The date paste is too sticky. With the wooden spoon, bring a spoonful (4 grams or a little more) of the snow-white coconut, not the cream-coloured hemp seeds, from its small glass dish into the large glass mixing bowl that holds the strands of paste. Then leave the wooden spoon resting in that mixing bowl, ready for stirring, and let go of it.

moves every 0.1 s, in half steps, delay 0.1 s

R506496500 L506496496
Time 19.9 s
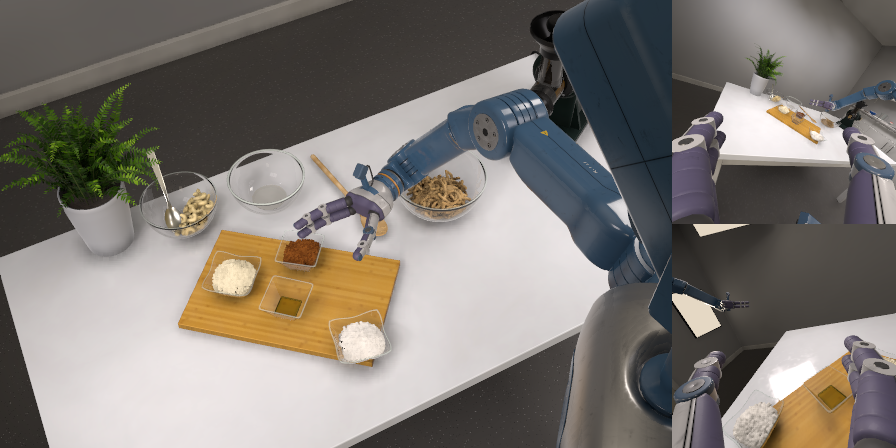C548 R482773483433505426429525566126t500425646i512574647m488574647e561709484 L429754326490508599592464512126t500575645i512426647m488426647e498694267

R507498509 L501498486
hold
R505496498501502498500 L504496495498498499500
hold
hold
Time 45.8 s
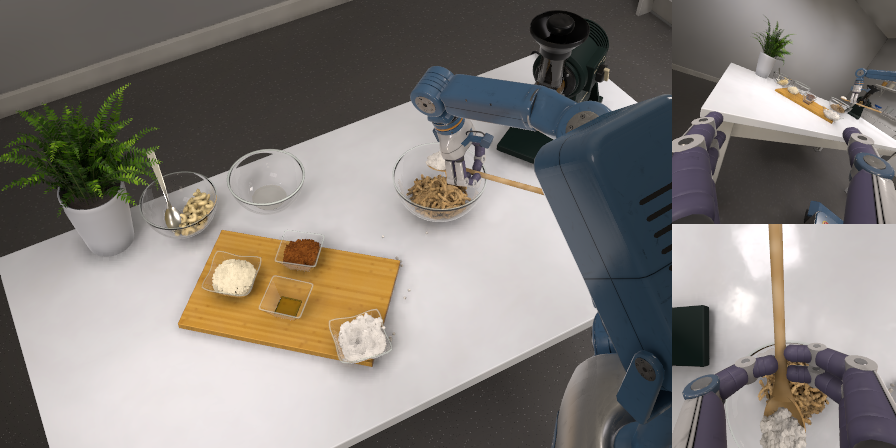C548 R555791538538592496449518416005t500486630i512508630m488509630e596720486 L428794325489509599592463513126t500575645i512426647m488426647e498734267

hold
hold
hold
R510498497500500496500
R512498498499500491500
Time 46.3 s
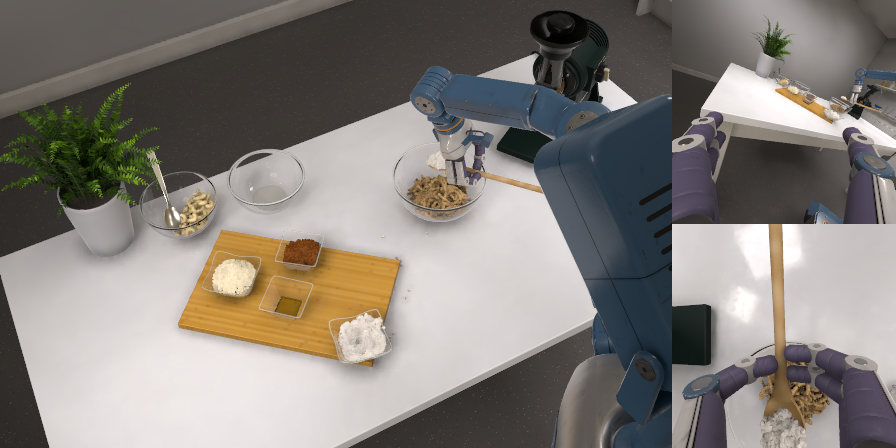C548 R555791538539592496449518416005t500486630i512508630m488509630e595720486 L428794325489509599592463513126t500575645i512426647m488426647e498734267

R512498498503498482500
R513498501507496471500
R510496502514490460500
R508494501516486455500
R506488500516484453500
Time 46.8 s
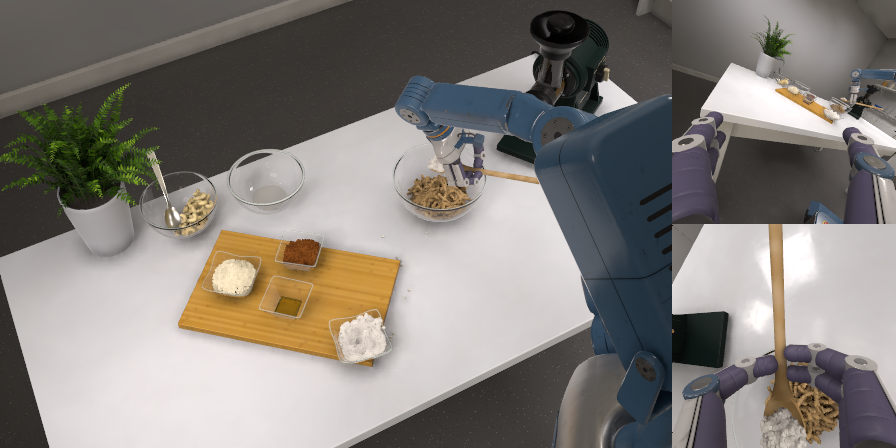C548 R556791540559580504460534415005t500486630i512508630m488509630e581720484 L428794325489509599592463513126t500575645i512426647m488426647e498734267

R506486502518482453500
R504484501518480453500
R503484503520476454500
R500484504519474456500
R500484504519472458500
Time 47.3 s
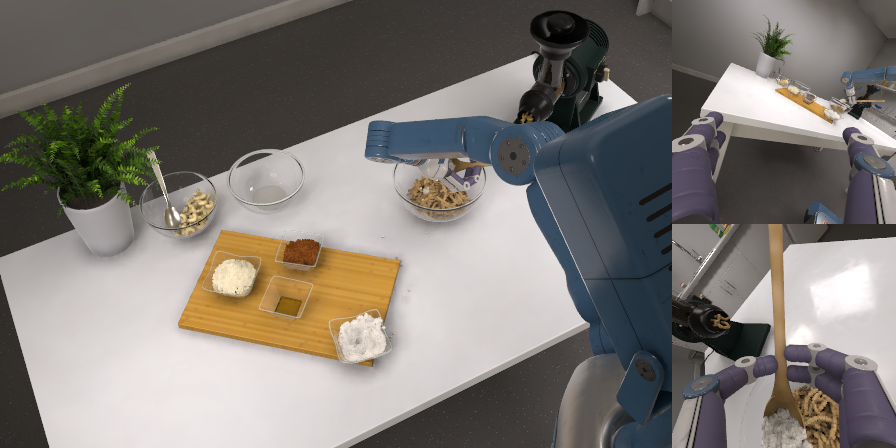C548 R556787542583548528495557418005t500486630i512508630m488509630e567722479 L428794325489509599592463513126t500575645i512426647m488426647e498734267

R500484506518470460500
R500484506518468460500t500513492i500489493m500490494
R498486506515468461500
R498488506515468463500
R498488506512472470500
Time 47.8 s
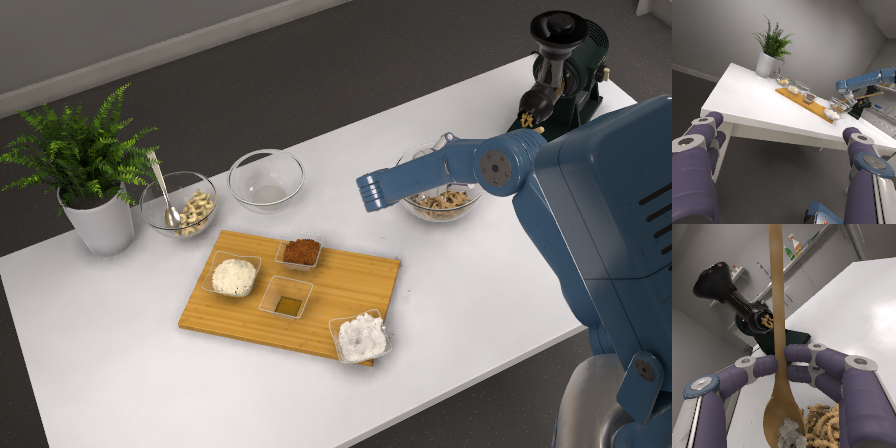C548 R553783544582511556538562432005t500486630i512508630m488509630e562724478 L428794325489509599592463513126t500575645i512426647m488426647e498734267

R500490504508476475500
R503492503505484483500
R506494502504492491500
R506498500500500500500
R507500498497508507500
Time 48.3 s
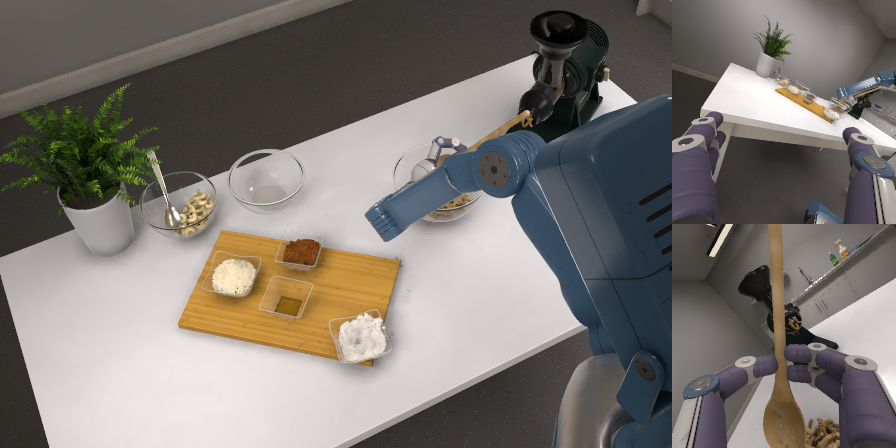C548 R552782546573495568558558442005t500486630i512508630m488509630e563725479 L428794325489509599592463513126t500575645i512426647m488426647e498734267

R506504496493518517500
R507506494490528526500
R507510492486536535500
R510512491485538539500
R510514491483538543500
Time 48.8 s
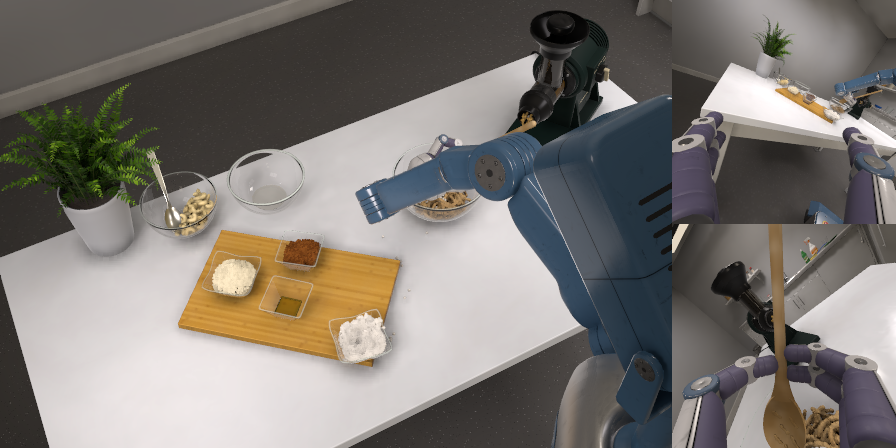C548 R552785544584517551531562428005t500486630i512508630m488509630e561725477 L428794325489509599592463513126t500575645i512426647m488426647e498734267

R509516493480536546500
R507516494477536547500
R505516493477532547500
R505520493477530547500
R503522493477528549500
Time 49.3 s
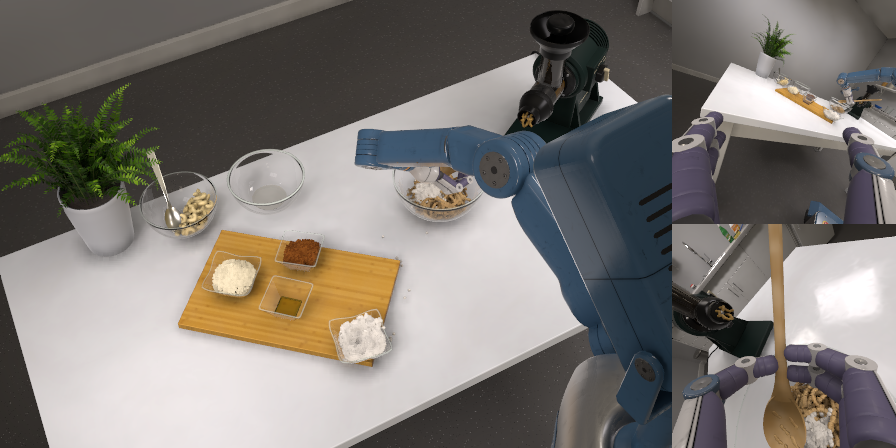C548 R552791542580558518483550415005t500486630i512508630m488509630e565726480 L428794325489509599592463513126t500575645i512426647m488426647e498734267

R501526496476524551500
R500530496476522551500
R499532497478518545500
R497532497480514539500
R499526497487510527500
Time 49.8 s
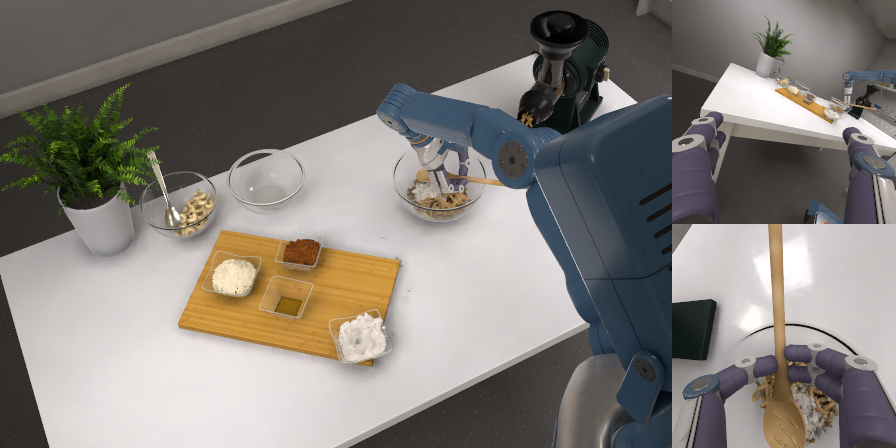C548 R549801542549587490452518414005t500486630i512508630m488509630e573729485 L428794325489509599592463513126t500575645i512426647m488426647e498734267

R504518495493506512500
R509510493
R510504491
hold
hold
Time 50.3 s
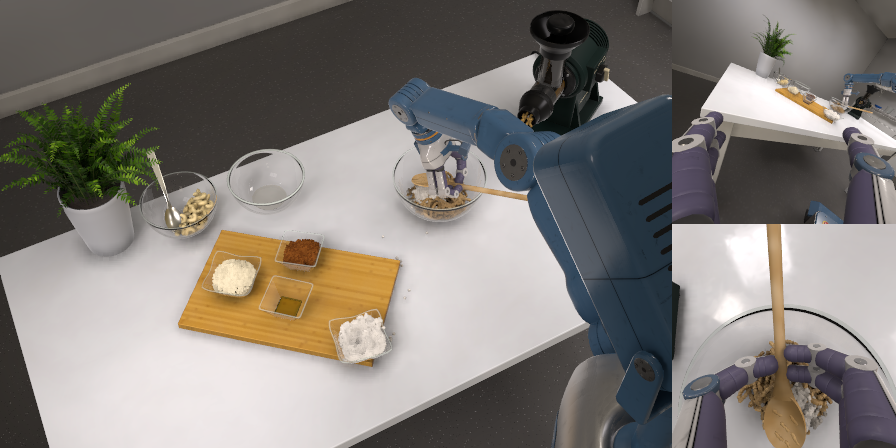C548 R547805542541590484448509415005t500486630i512508630m488509631e573732486 L428794325489509599592463513126t500575645i512426647m488426647e498734267

hold
hold
hold
R511498494
hold
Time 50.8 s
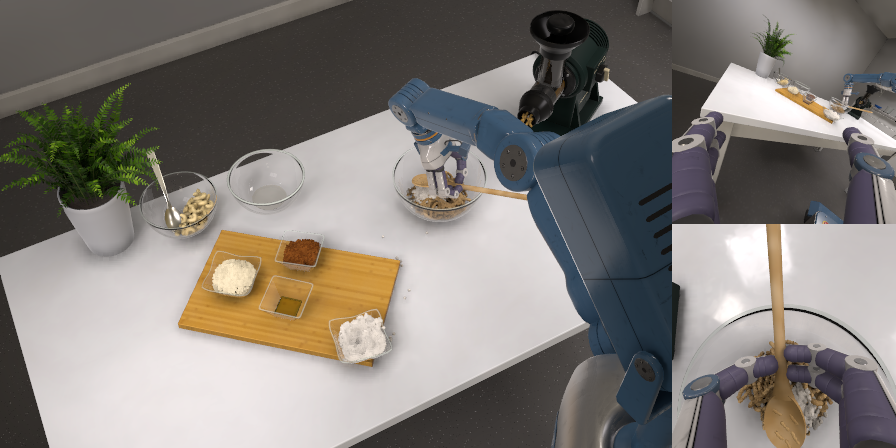C548 R547805542541590484448509415005t500486630i512508630m488509631e573732486 L428794325489509599592463513126t500575645i512426647m488426647e498734267

hold
R510498491
hold
Ri500490494m500489493
hold
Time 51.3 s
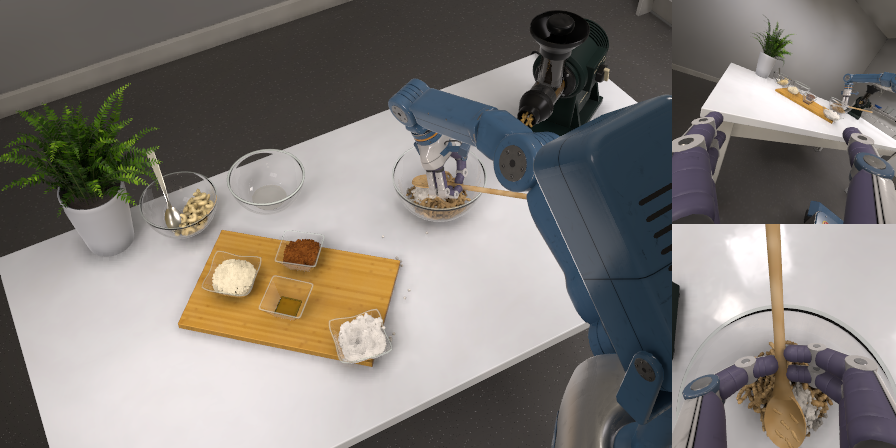C548 R547805542541590484448509415005t500486629i512508630m488509631e573732486 L428794325489509599592463513126t500575645i512426647m488426647e498734267

hold
hold
hold
hold
hold
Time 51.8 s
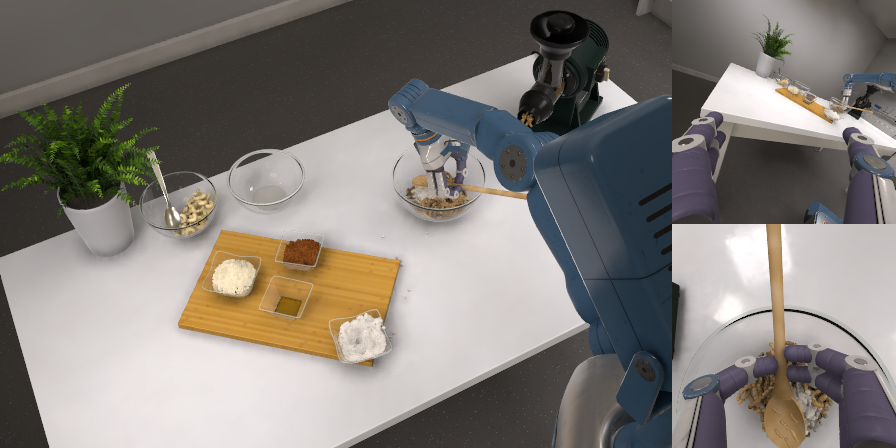C548 R547805542541590484448509415005t500486629i512508630m488509631e573732486 L428794325489509599592463513126t500575645i512426647m488426647e498734267

hold
hold
hold
hold
hold
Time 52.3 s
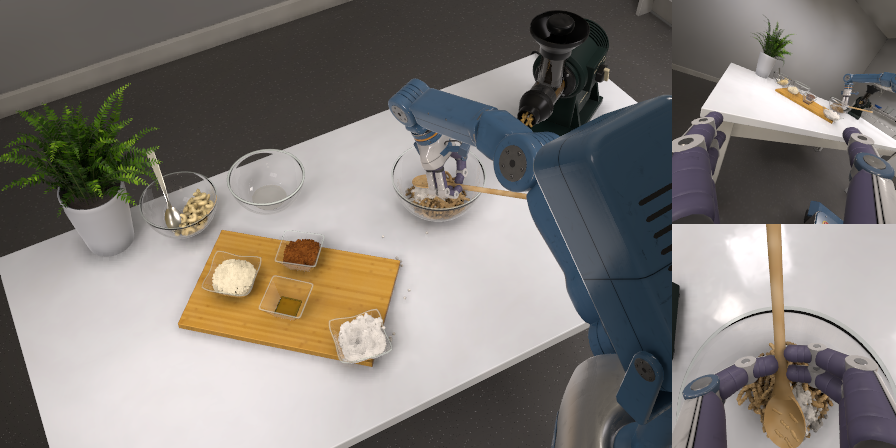C548 R547805542541590484448509415005t500486629i512508630m488509631e573732486 L428794325489509599592463513126t500575645i512426647m488426647e498734267

hold
hold
hold
hold
hold
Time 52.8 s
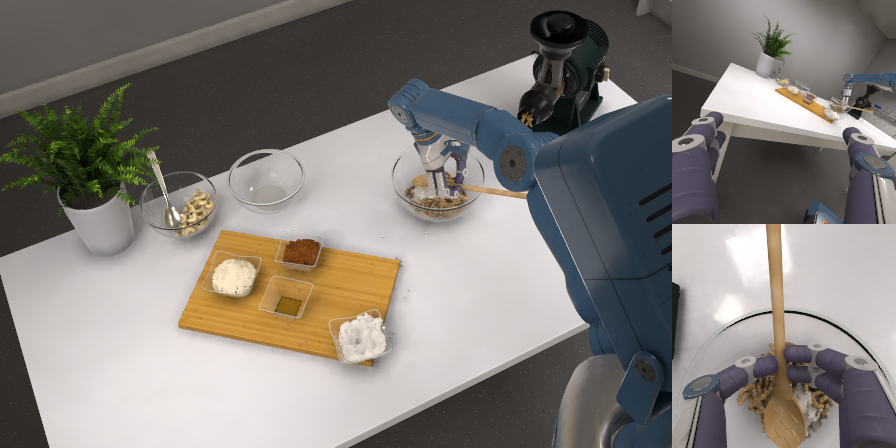C548 R547805542541590484448509415005t500486629i512508630m488509631e573732486 L428794325489509599592463513126t500575645i512426647m488426647e498734267

Ri500491495m500489492
hold
hold
hold
hold
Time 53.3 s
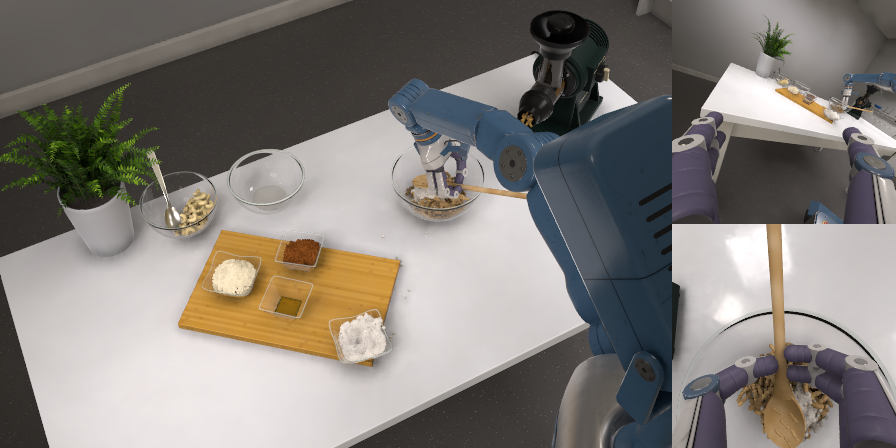C548 R547805542541590484448509415005t500486629i512508630m488509631e573732486 L428794325489509599592463513126t500575645i512426647m488426647e498734267

hold
hold
hold
hold
hold
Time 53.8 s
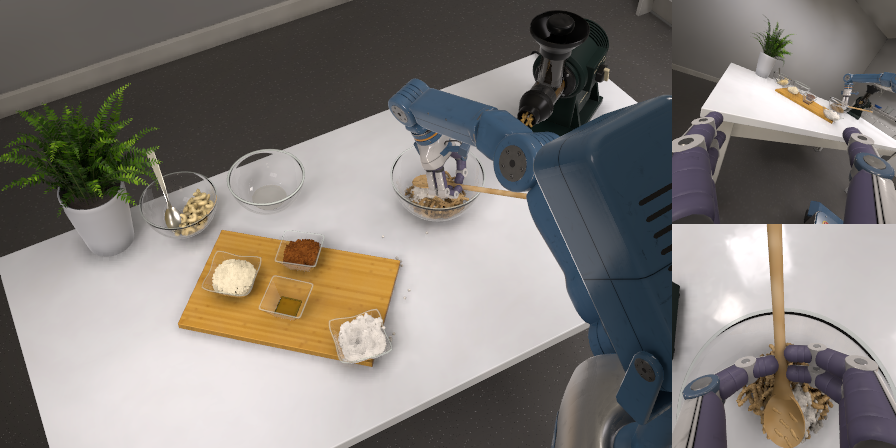C548 R547805542541590484448509415005t500486629i512508630m488509630e573732486 L428794325489509599592463513126t500575645i512426647m488426647e498734267

hold
hold
hold
hold
hold
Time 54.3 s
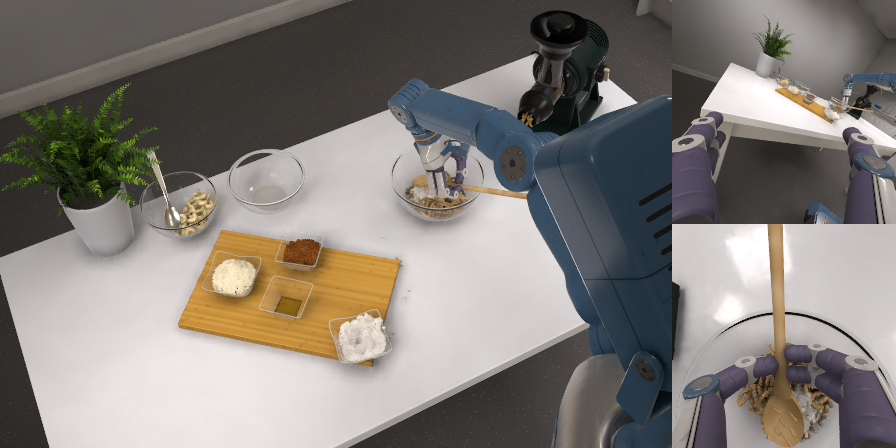C548 R547805542541590485448509415005t500487629i512508630m488508629e573732486 L428794325489509599592463513126t500575645i512426647m488426647e498734267

hold
hold
hold
hold
hold
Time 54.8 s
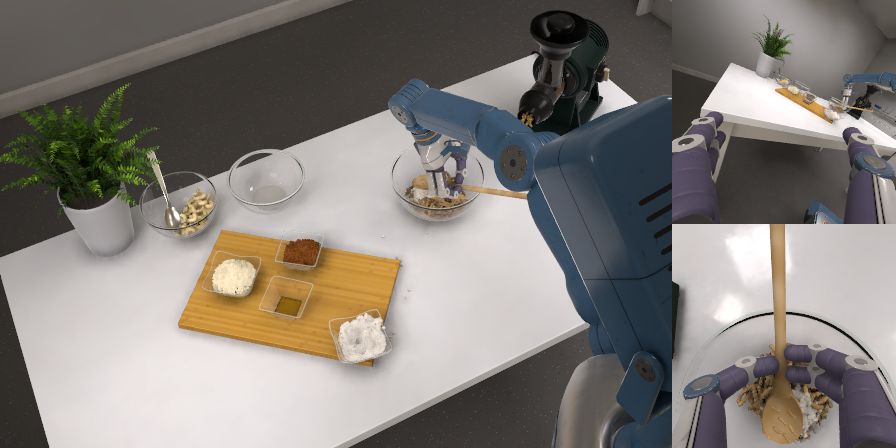C548 R547805542541590485448509415005t500487629i512508630m488508629e573732486 L428794325489509599592463513126t500575645i512426647m488426647e498734267

hold
hold
hold
hold
Ri500490494m500490495
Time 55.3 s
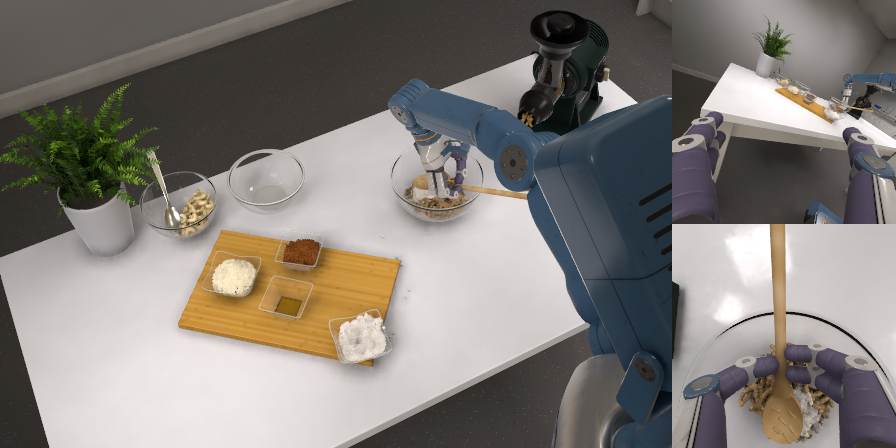C548 R547805542541590485448509415005t500487629i512508630m488508629e573732486 L428794325489509599592463513126t500575645i512426647m488426647e498734267

hold
hold
hold
hold
hold
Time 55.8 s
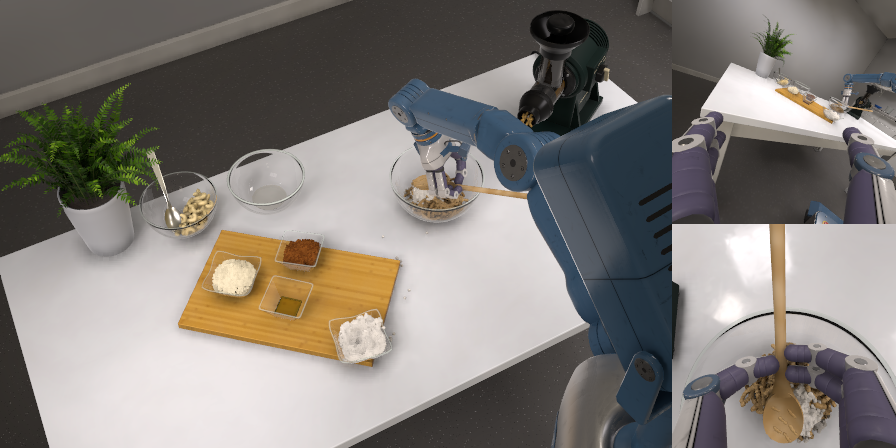C548 R547805542541590485448509415004t500487629i512508630m488508630e573732486 L428794325489509599592463513126t500575645i512426647m488426647e498734267

hold
hold
hold
hold
hold
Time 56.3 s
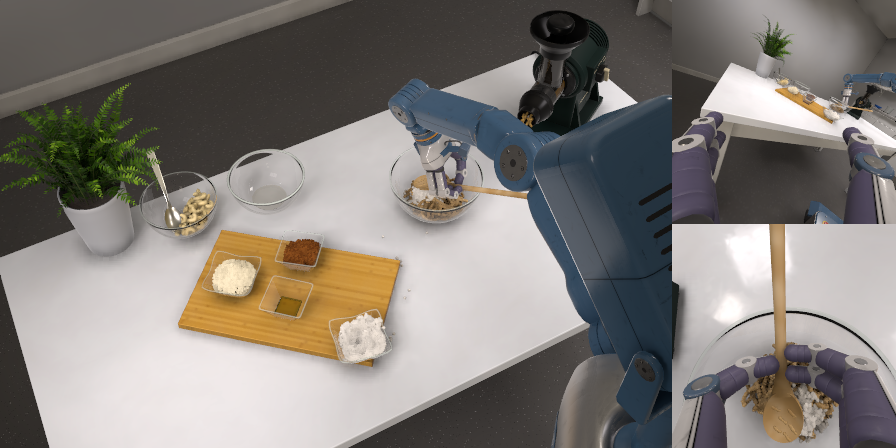C548 R547805542541590485448509415004t500487629i512508630m488508630e573732486 L428794325489509599592463513126t500575645i512426647m488426647e498734267

hold
hold
hold
Rt500507496i500494497m500494498
Rt500501500i500499500m500499500
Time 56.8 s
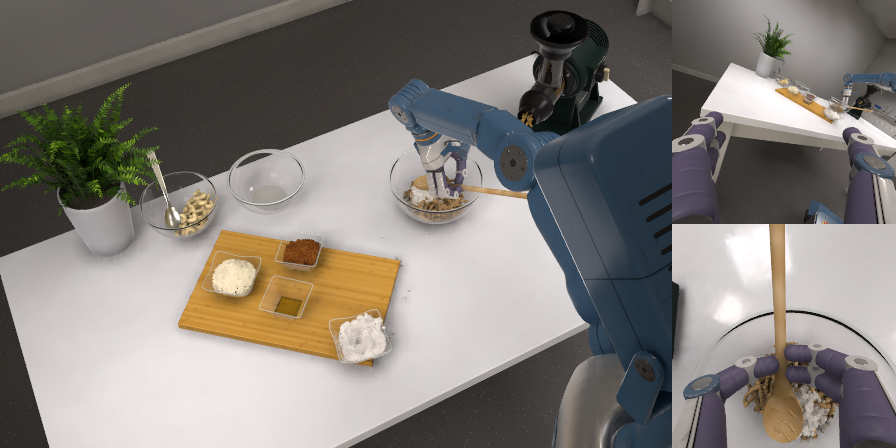C548 R547805542541590485448509415005t500487629i512508630m488508630e573732486 L428794325489509599592463513126t500575645i512426647m488426647e498734267

Rt500498500i500502500m500502500
Rt500496500i500504500m500504500
Rt500491500i500511499m500510499
Rt500489501i500512500m500512500
Rt500495500i500508500m500509500
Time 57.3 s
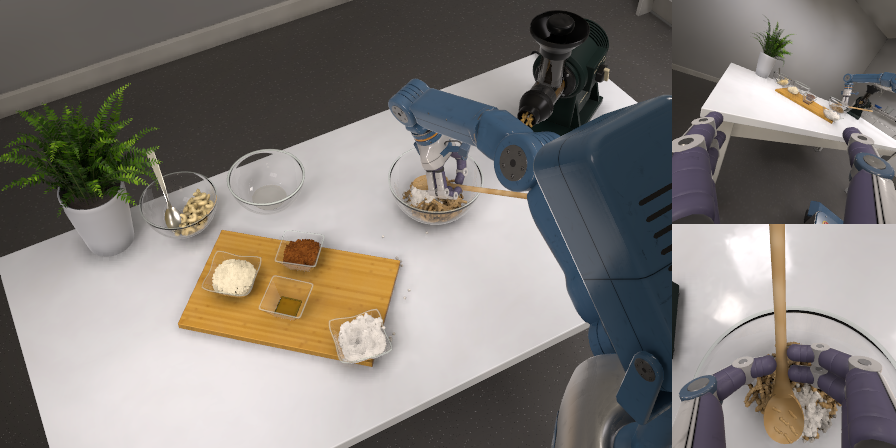C548 R547805542541590485448509415017t500481630i512515630m488515630e573732486 L428794325489509599592463513126t500575645i512426647m488426647e498734267

Rm500504501
Rt500502499
hold
R511492494t500501500
R509484493
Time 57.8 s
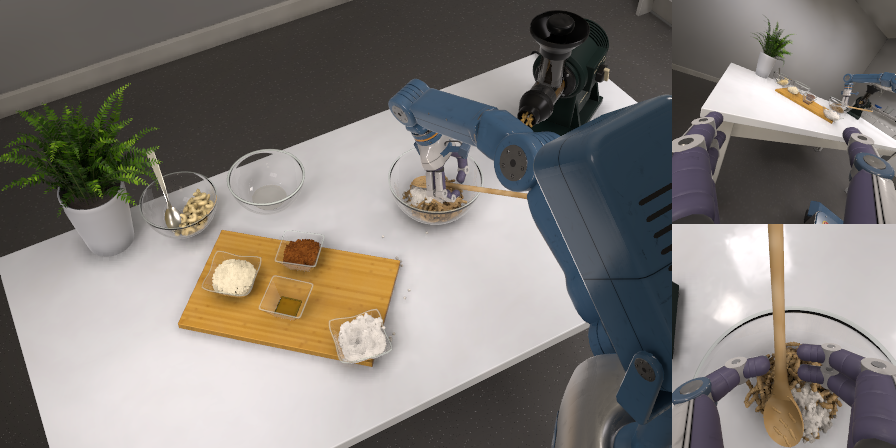C548 R547805542541590485448509415025t500478629i512520631m488521631e573732486 L428794325489509599592463513126t500575645i512426647m488426647e498734267

R510468491
R509448488
R510428485
R511416478
R512412468500500500500
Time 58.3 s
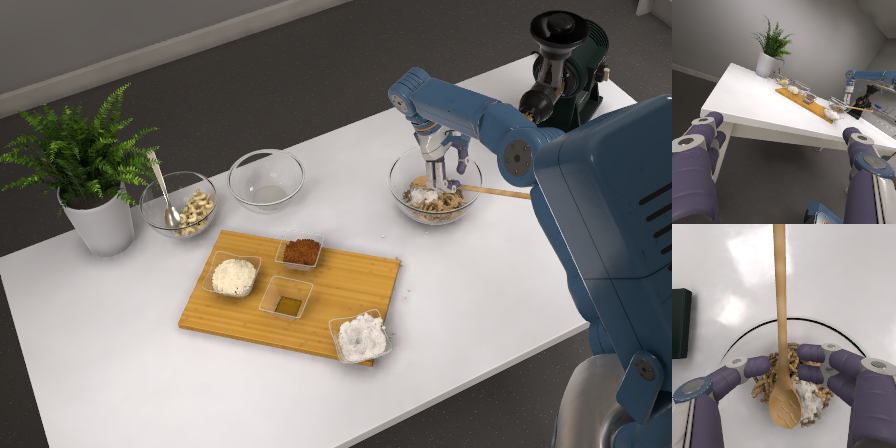C548 R547794541541590485448509415025t500478629i512520631m488521631e576726485 L428794325489509599592463513126t500575645i512426647m488426647e498734267

R515414456
R519424447
R522434440
R522450444
R519466456
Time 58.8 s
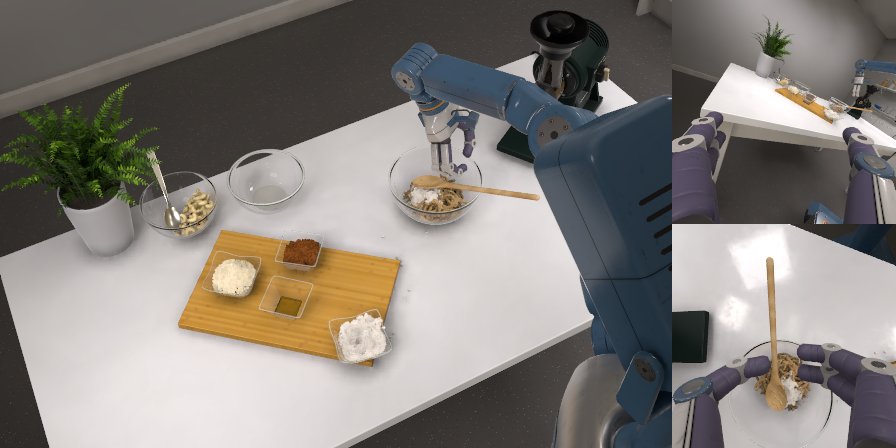C548 R549775530540590486448510415025t500478629i512520631m488521631e588713481 L428794325489509599592463513126t500575645i512426647m488426647e498734267

R514482471
hold
R509498495
hold
hold
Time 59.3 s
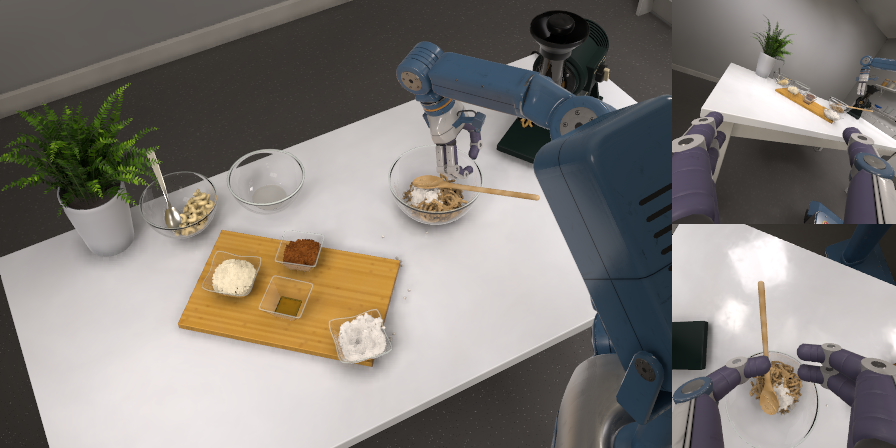C548 R549771526541590485448509415025t500478629i512520631m488521631e591711480 L428794325489509599592463513126t500575645i512426647m488426647e498734267

hold
hold
hold
hold
hold
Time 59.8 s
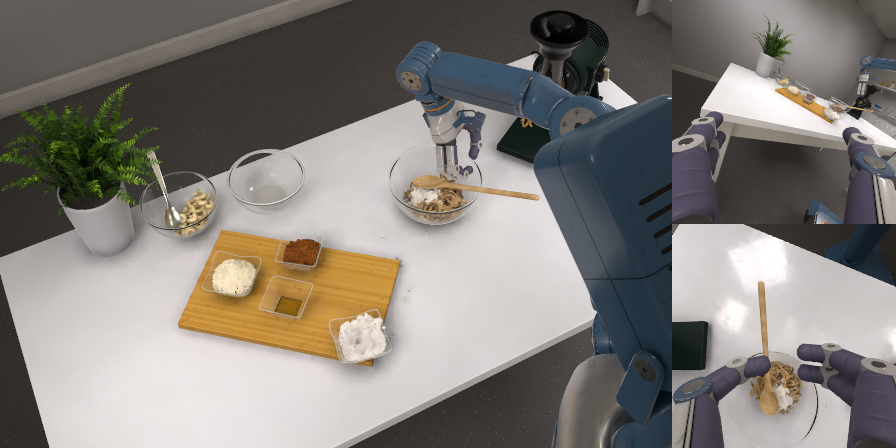C548 R549771526541590485448509415025t500478629i512520631m488521631e591711481 L428794325489509599592463513126t500575645i512426647m488426647e498734267

hold
hold
hold
hold
hold
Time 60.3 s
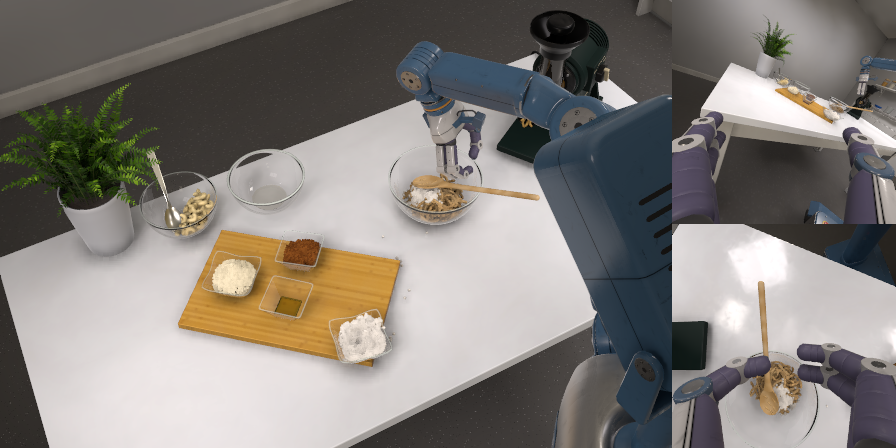C548 R549771526541590485448509415025t500478629i512520631m488521631e591711481 L428794325489509599592463513126t500575645i512426647m488426647e498734267

hold
hold
hold
hold
hold
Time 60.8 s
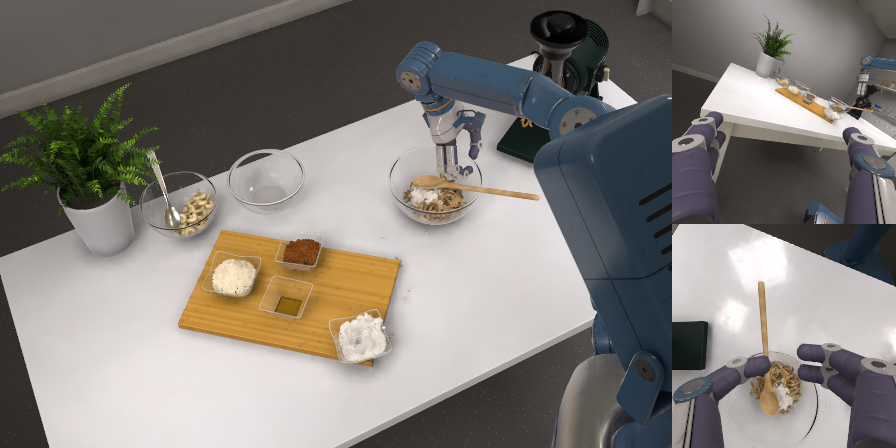C548 R549771526541590485448509415025t500478629i512520631m488521631e591711481 L428794325489509599592463513126t500575645i512426647m488426647e498734267

done
